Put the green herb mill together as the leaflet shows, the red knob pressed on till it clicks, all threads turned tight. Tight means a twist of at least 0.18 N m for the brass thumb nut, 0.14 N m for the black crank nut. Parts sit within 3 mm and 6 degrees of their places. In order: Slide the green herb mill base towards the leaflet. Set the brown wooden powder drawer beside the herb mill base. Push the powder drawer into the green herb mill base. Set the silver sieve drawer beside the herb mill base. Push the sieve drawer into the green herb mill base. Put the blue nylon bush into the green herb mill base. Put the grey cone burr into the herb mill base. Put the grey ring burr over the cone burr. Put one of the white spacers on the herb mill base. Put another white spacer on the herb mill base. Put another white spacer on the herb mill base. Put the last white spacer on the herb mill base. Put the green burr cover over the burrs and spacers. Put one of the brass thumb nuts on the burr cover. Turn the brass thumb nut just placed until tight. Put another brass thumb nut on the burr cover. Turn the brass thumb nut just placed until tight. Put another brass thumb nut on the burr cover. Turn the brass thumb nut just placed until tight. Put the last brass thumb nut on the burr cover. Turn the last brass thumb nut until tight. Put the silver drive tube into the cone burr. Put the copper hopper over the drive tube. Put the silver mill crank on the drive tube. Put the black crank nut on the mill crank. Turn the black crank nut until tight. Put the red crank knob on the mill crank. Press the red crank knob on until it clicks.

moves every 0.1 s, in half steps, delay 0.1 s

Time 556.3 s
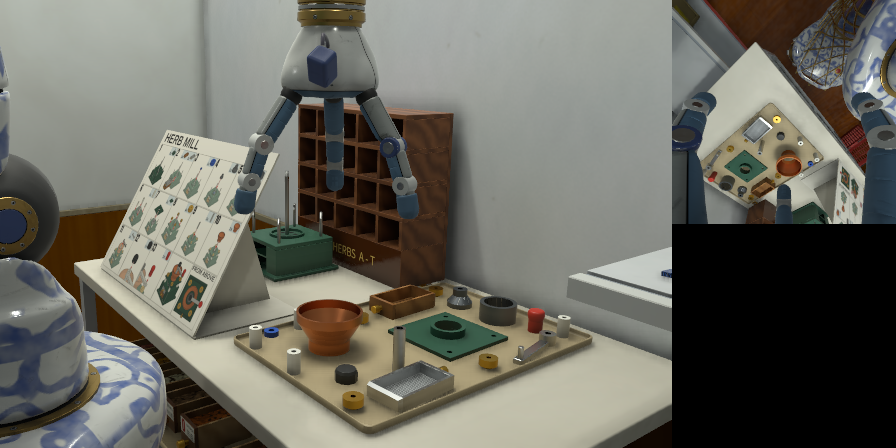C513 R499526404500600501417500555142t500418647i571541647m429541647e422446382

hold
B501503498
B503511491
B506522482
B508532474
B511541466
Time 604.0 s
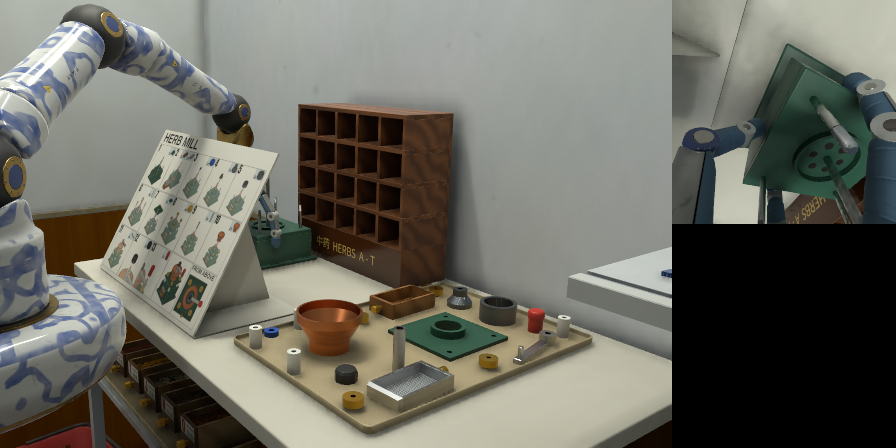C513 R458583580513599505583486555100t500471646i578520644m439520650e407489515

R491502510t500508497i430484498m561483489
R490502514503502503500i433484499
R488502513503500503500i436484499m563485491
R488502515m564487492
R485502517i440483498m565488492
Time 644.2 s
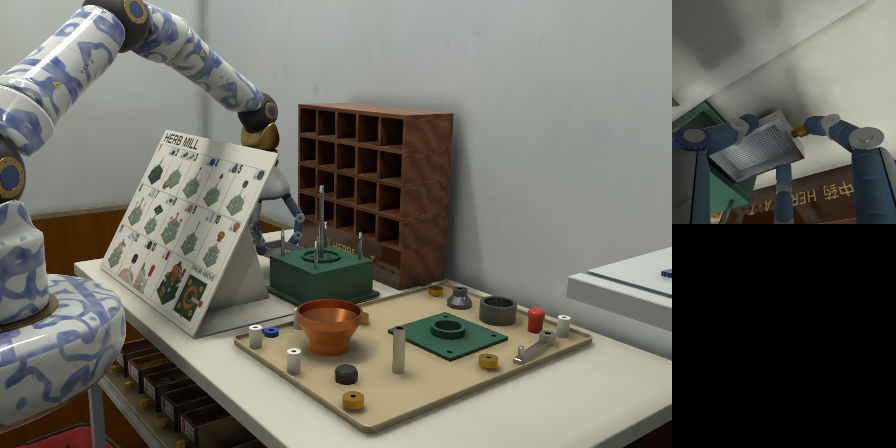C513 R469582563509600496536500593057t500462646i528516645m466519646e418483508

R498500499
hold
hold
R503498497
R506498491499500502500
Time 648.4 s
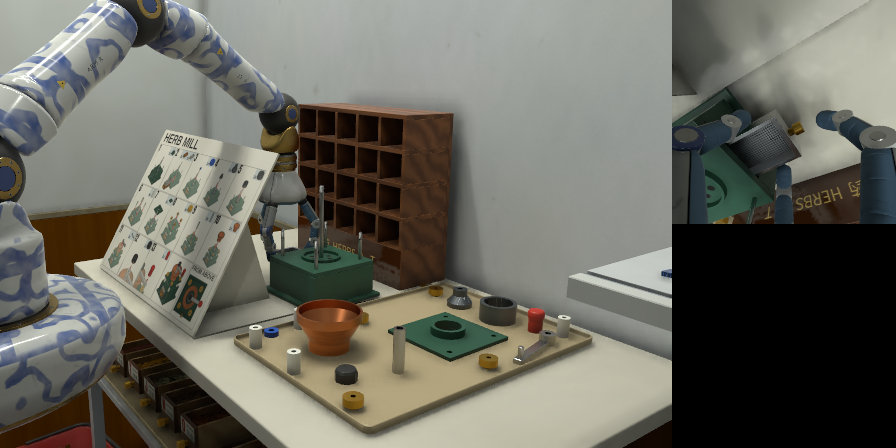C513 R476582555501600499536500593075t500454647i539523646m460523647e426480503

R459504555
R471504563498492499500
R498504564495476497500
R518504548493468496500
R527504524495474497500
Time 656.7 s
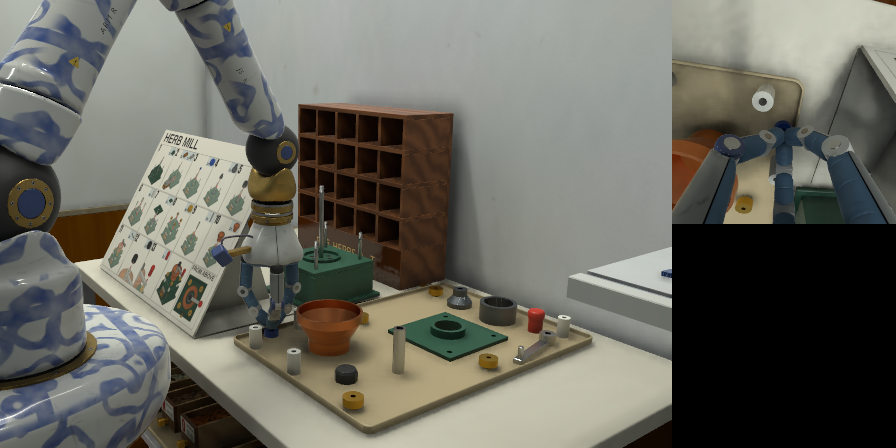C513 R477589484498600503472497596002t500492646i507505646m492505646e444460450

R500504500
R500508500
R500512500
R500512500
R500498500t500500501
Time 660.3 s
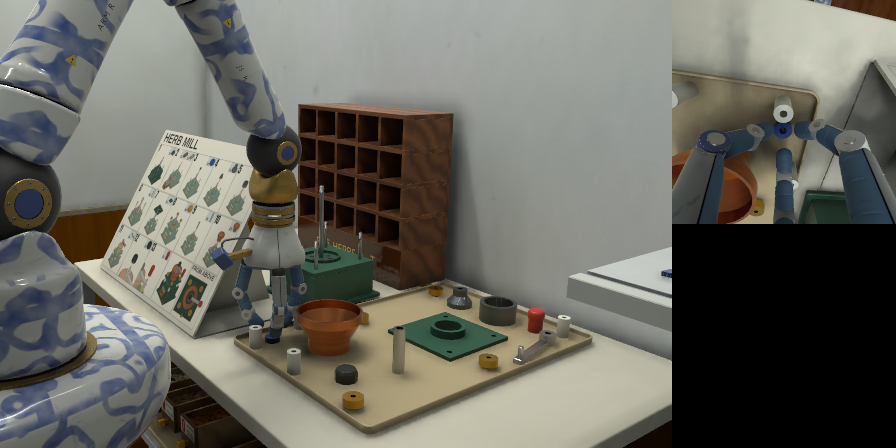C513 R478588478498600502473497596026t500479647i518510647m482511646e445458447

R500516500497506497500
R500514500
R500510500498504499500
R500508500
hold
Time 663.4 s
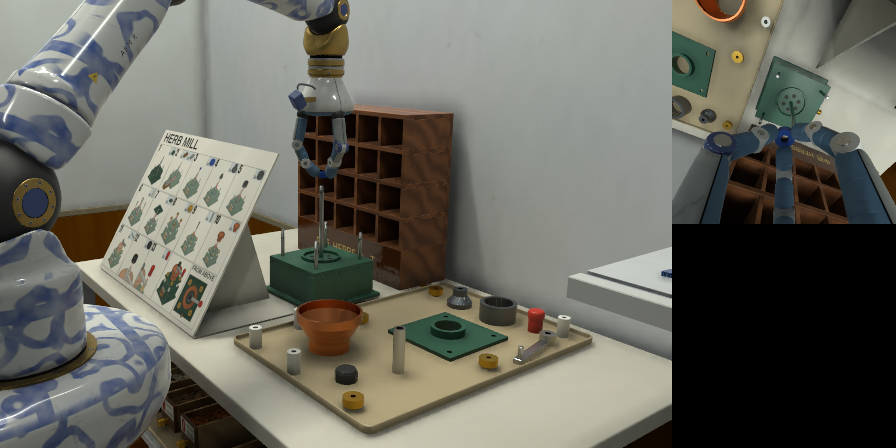C513 R495539529500600500446500584017t500484646i515509647m485509646e448470464

R497516510
R499510502
R500504500502500501500
hold
hold
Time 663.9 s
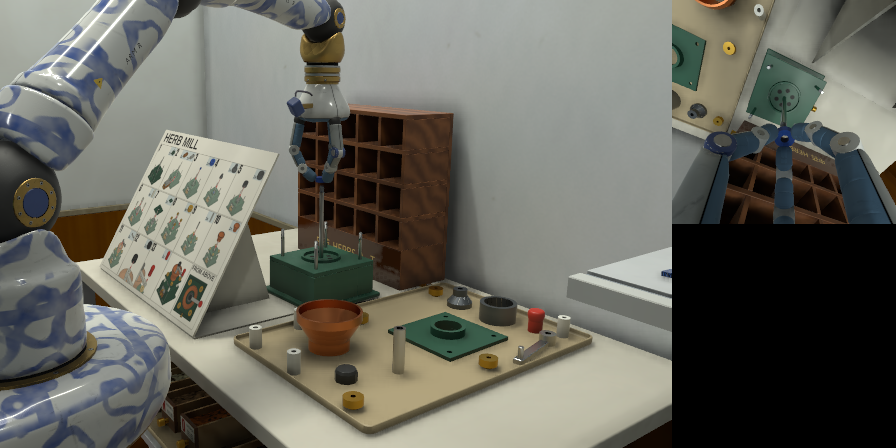C513 R494542533500600500445500583017t500484646i515509647m485509646e448472466

hold
R501502498
R502504494
R502508494
R501510498
R500510500
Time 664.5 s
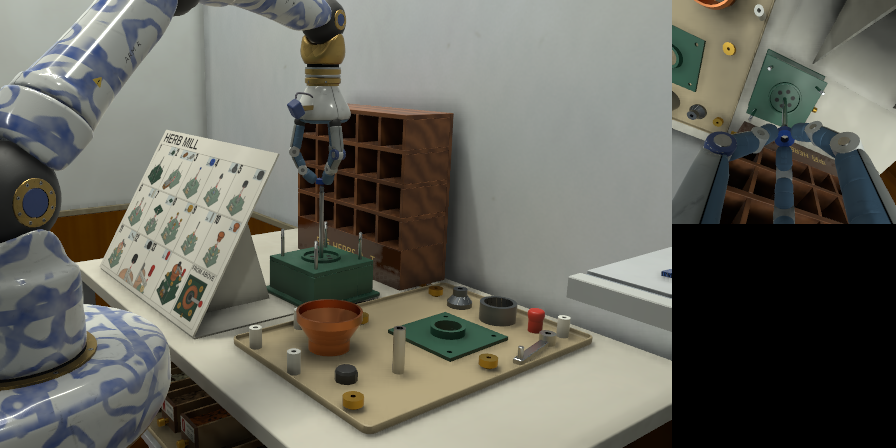C513 R494543532500600500445500583017t500484646i515509647m485509646e448472465

R498512499
R498512499
R500512500
R500510500
R500508500
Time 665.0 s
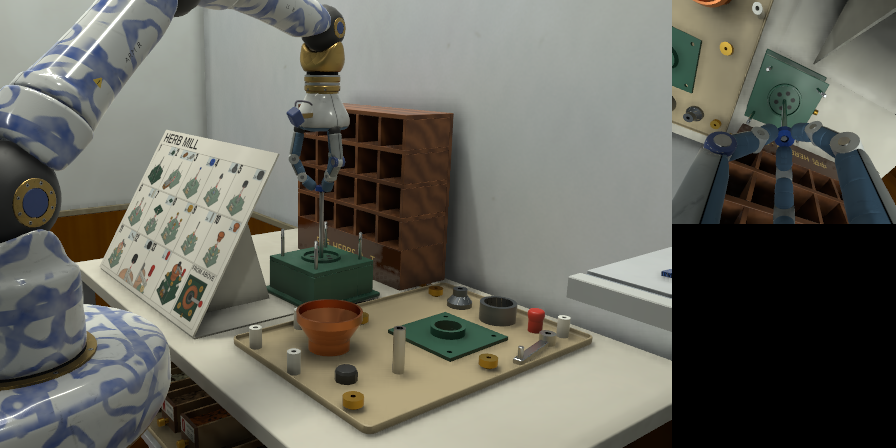C513 R494546532500600500445500583017t500484646i515509647m485509646e448472466

R500504500
hold
hold
R500530500
R500560500
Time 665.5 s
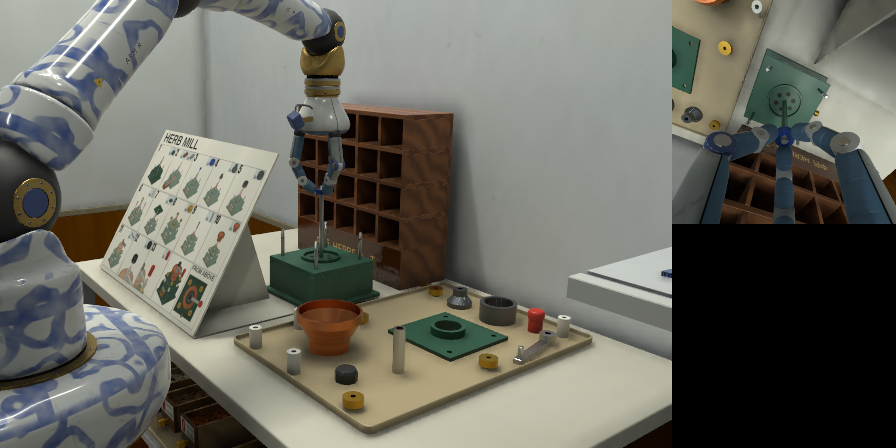C513 R494548532500600500445500583017t500484646i515508647m485509646e448472466

R500580500
R500582500
R500572500
R500554500
R498530499
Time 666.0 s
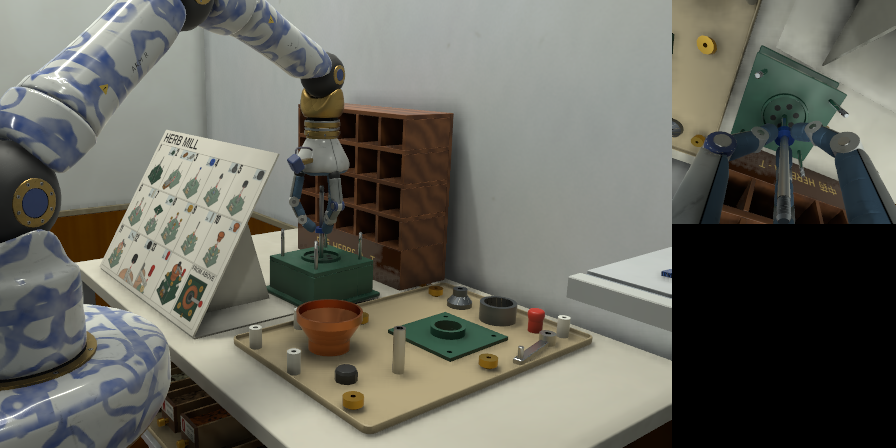C513 R494566532500600500445500583017t500484646i515508647m485509646e450477469

hold
hold
hold
Rt500502499i497498498m503499499
R500498500t500501500i500500501m501500500
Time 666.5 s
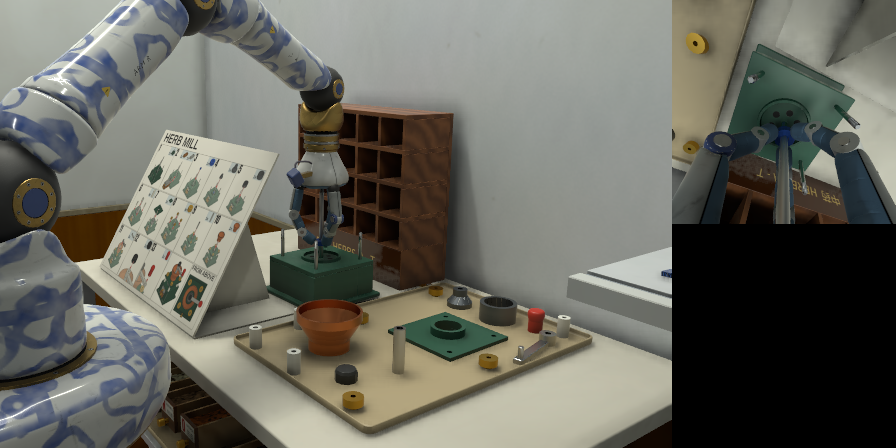C513 R494570532500600500445500583017t500484646i515508647m485509646e450478470

R500496500t500499500i501501500m499501500
R500490500t500498500i501501500m498501500
R500466500t500498499i502501499
R503444497t500497500i503501500m497501500
R517442474501500498500t500494500i505503500m496502500
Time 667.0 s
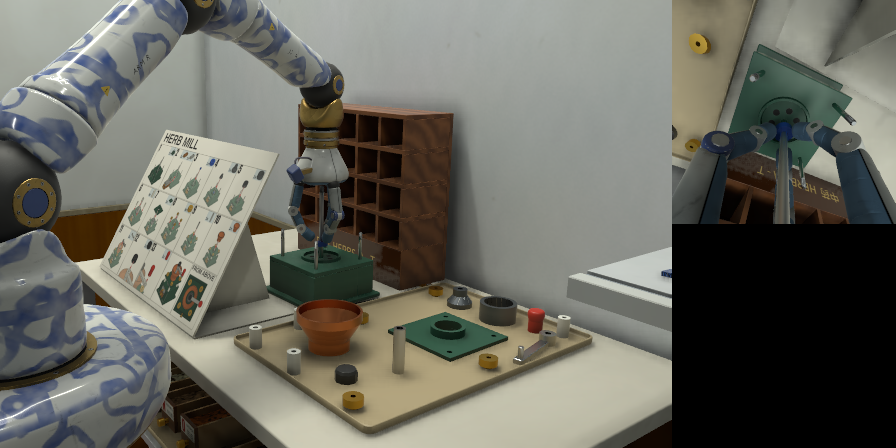C513 R494567532500600500445500583021t500482646i516509647m483510646e450477469

R538458452503500495500e494466467
R572488447503502495500
R604518460503502495500
R625534475503502495500
R627534482506500493500
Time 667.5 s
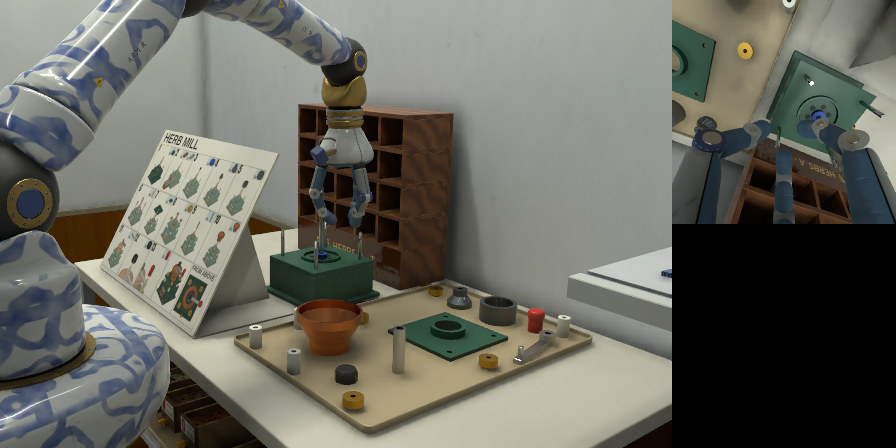C513 R508560523504600503446500584032t500476647i521512647m480512646e454474463

R624532486506502491500
R626532486506502491500
R617530488506502493500
R602526490504500493500
R574518495504500493500
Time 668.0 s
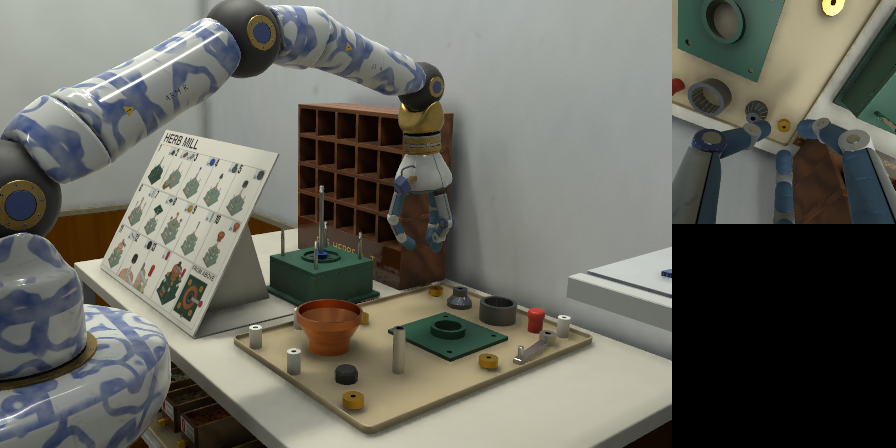C513 R541568519509599507447499585032t500476647i521512647m480512646e473492464

R551514497
R530506498
R516504500
R508502500
hold
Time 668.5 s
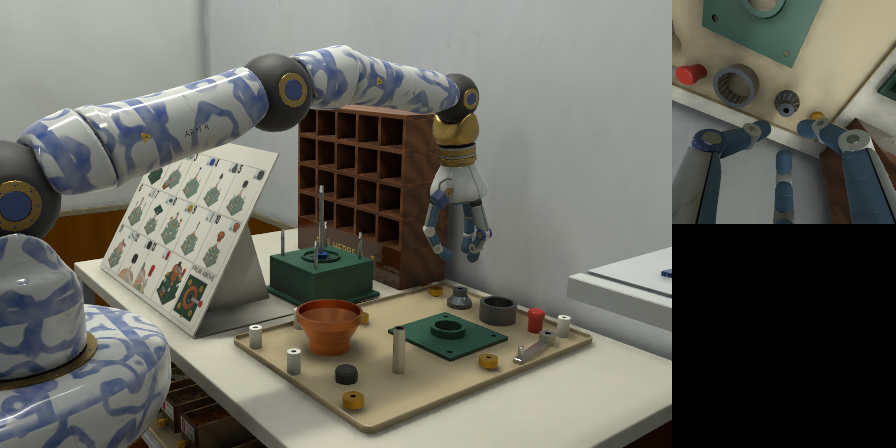C513 R553571518511599509447499585032t500476647i521512647m480512646e481507463

hold
hold
R499520502
R498544501
R498558501
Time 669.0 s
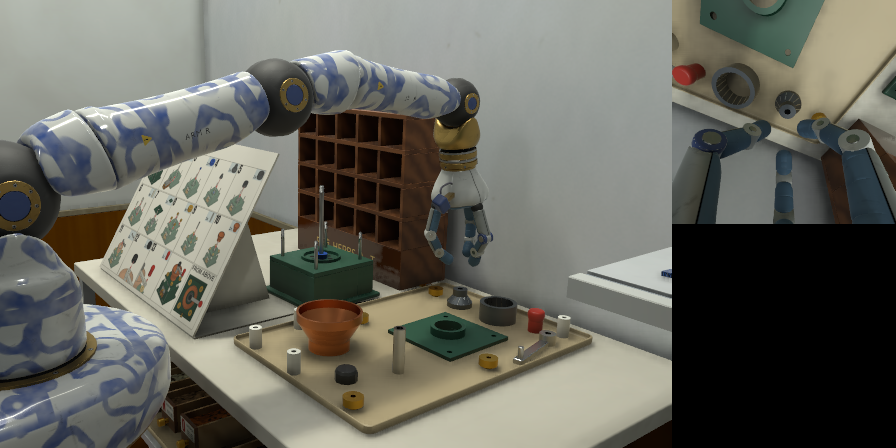C513 R553575518512599509447499585032t500476647i521512647m480512646e481508463

R498558499
R500552500
R500540500
R500522500
hold
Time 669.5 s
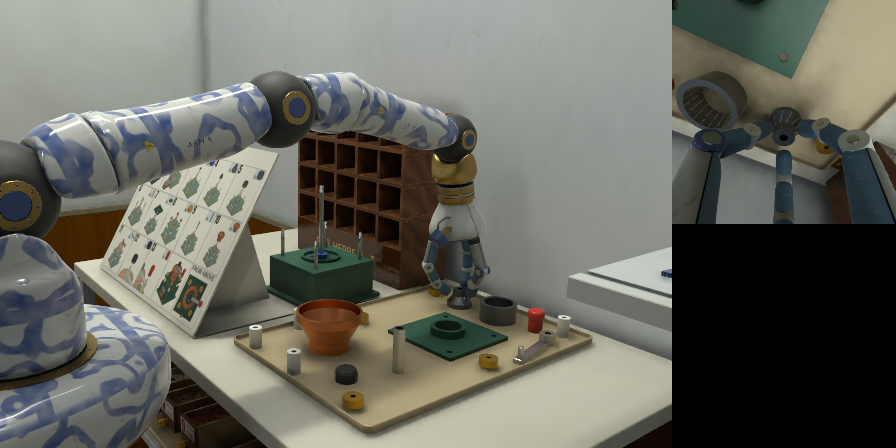C513 R553587518512599509447499585032t500476647i521512647m480512646e482512464

hold
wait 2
Rt500503500i497499500m502499500
Rt500505500i496498500m504498500
Rt500505500i496497500m504498500
Rt500505500i496497500m504498500
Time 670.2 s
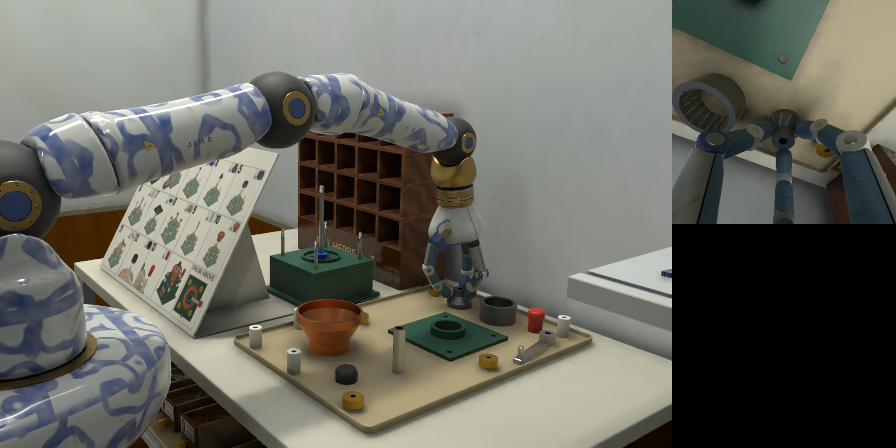C513 R553588518512599509447499585026t500479647i518511647m482510647e482512464

Rt500501500i495497500m504498500
Rt500499500i499500500m504498500
Rt500503499i497499499m502499499
Rt500507498i494496497m506497497
Rt500508497i491495495m508496495
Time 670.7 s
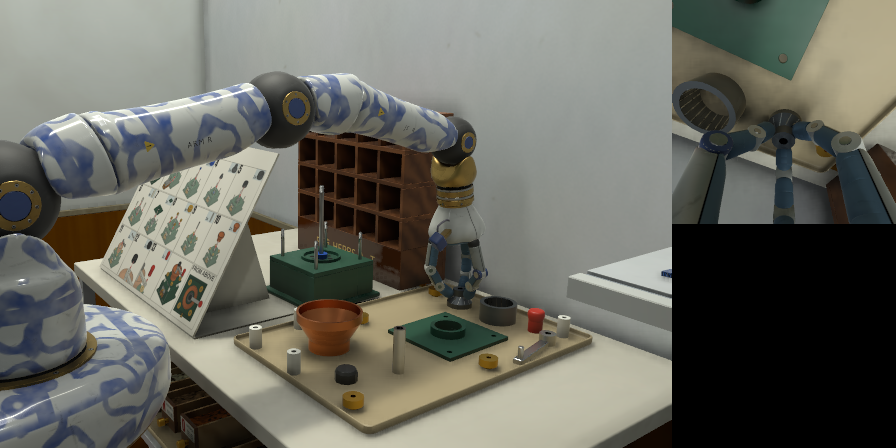C513 R553588518512599509447499585021t500481647i516509647m485509647e482512464

hold
R500494500m507495496
R500468500
R496438501
R479408501500496500500
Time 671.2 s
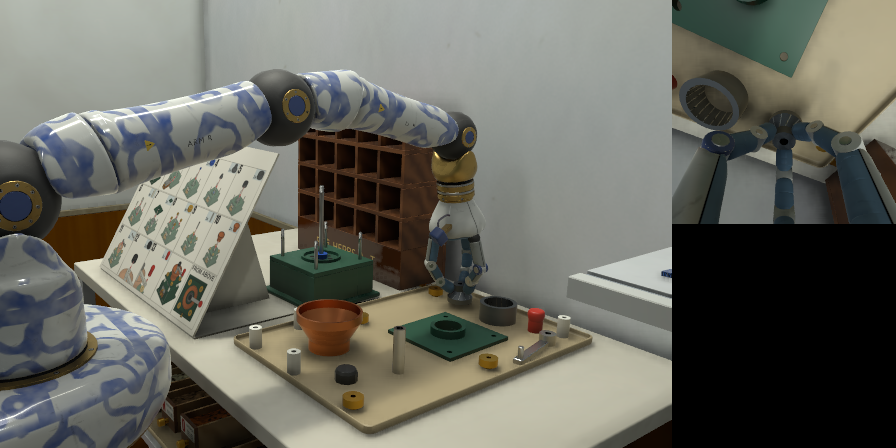C513 R553584518512599509447499585019t500482647i516509646m485509646e482511464

R458394503500492500500
R430396506500484500500t500507497i490495495m509495496
R409408509499476502500t500508496i489494494m510494495
R394418509499472502500t500509496e427394485
R390422510499472502500e424406482
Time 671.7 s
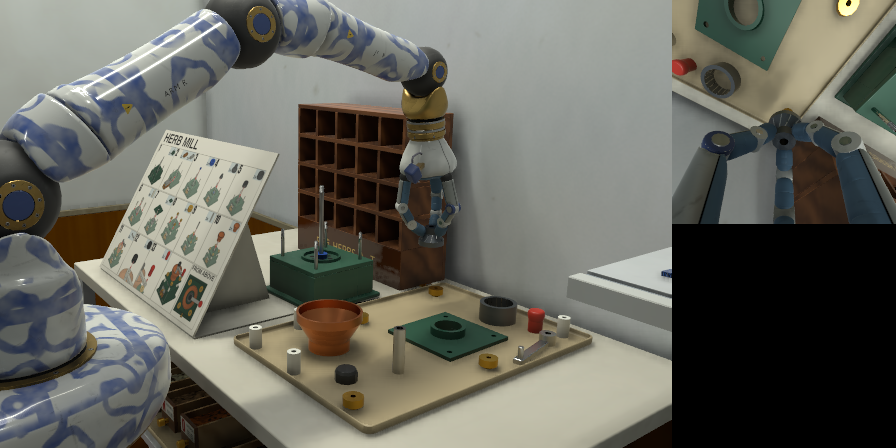C513 R537560520511599511436499577019t500483646i515509646m485509646e471487461

R390424510499472502500
R390424510498472501500
R391426514498474501500
R390430518499474502500
R405450530499474502500
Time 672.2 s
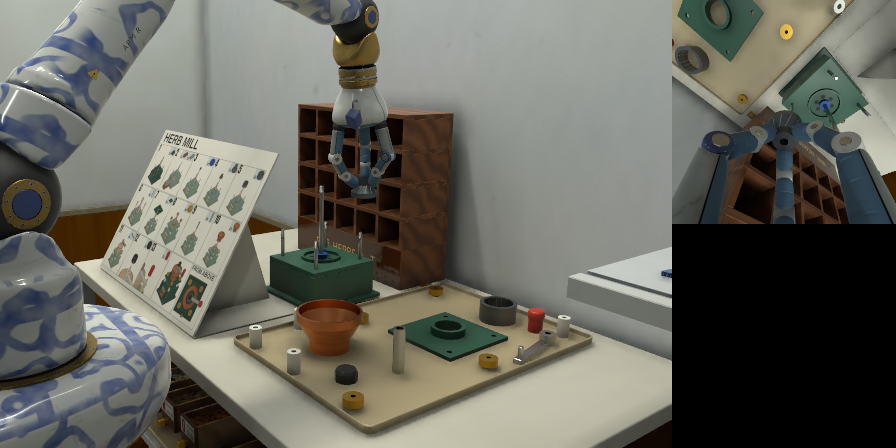C513 R509540523508599512419499559018t500483646i515509646m485509646e452466455

R422470543499474502500
R451496545499480502500
R474514534500486500500
R491516518
R496512507
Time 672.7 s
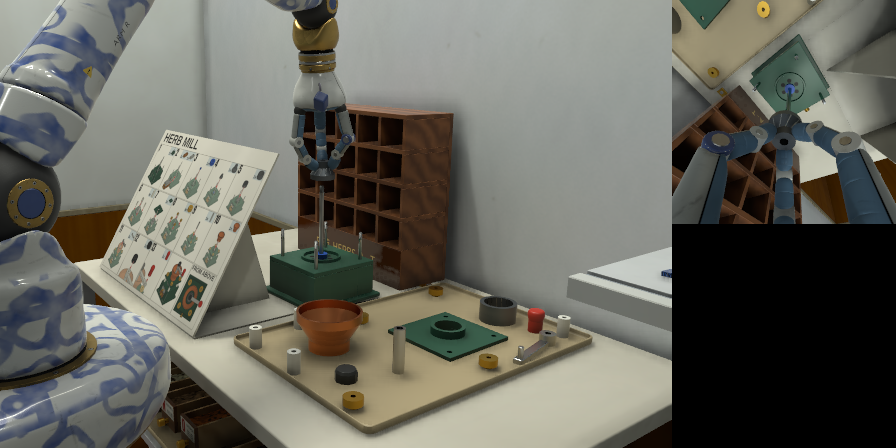C513 R494537531506599513410499544018t500483646i515509646m485509646e446463455

hold
R501502498
Ri488495494m510495495
R500498500
R500498500
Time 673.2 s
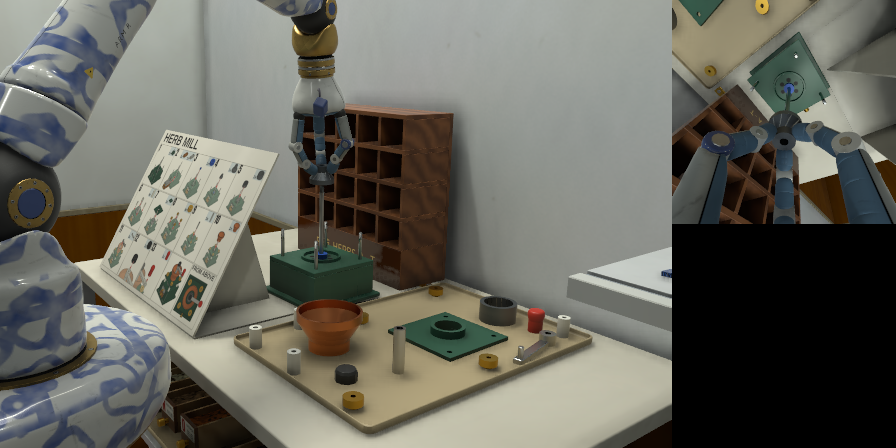C513 R494539532506599514410499544018t500483646i515509646m486509646e446464456

R500502500496500501500
R500504500491500502500
R499508502
R500510500
R501510498
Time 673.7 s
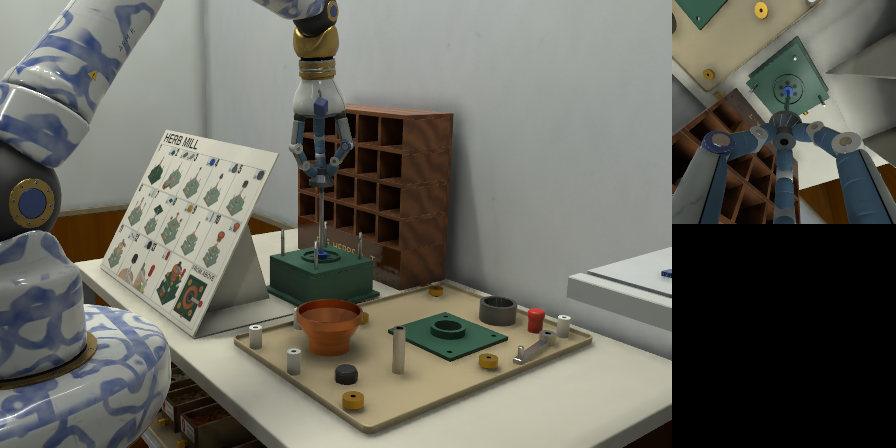C513 R494540532505599510410500544018t500483646i515510646m486509646e447466458

R501510498
R500510500
R500510500
R500508500
hold
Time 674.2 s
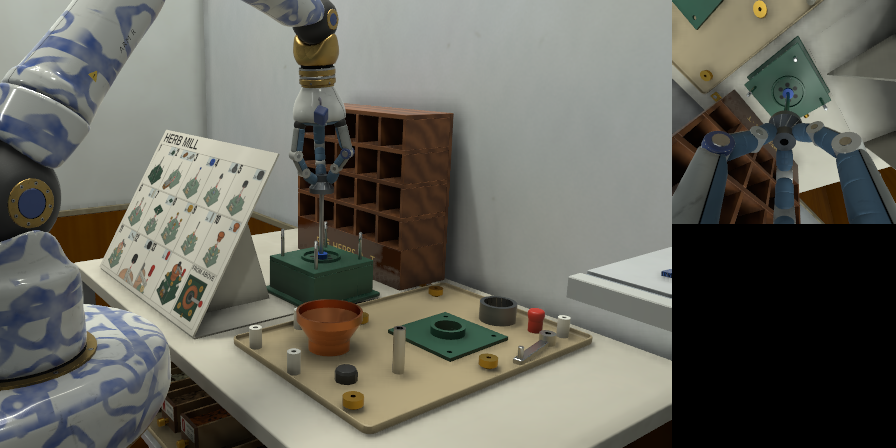C513 R494543532505599510410500544018t500483646i515510646m486509646e447466458

R500498500i489494495
hold
hold
hold
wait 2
R500500500499500502500
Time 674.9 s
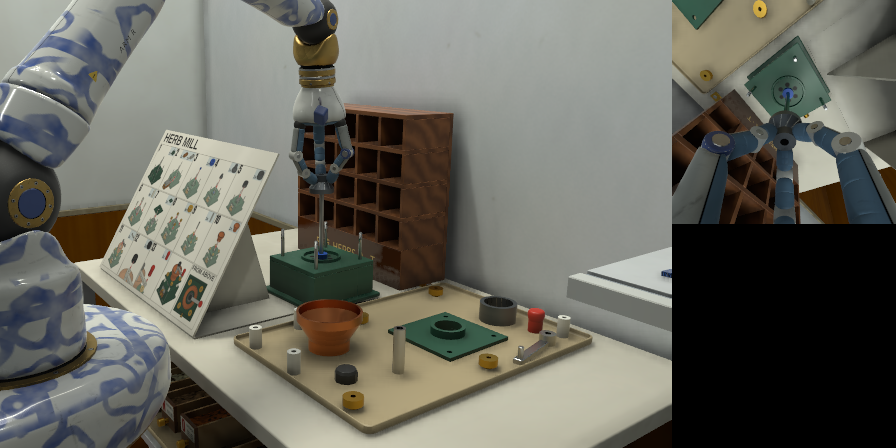C513 R494543532505599510410500544018t500483646i515510646m486509646e447466458

R502500501
R502500499497500503500
hold
R501502498
hold
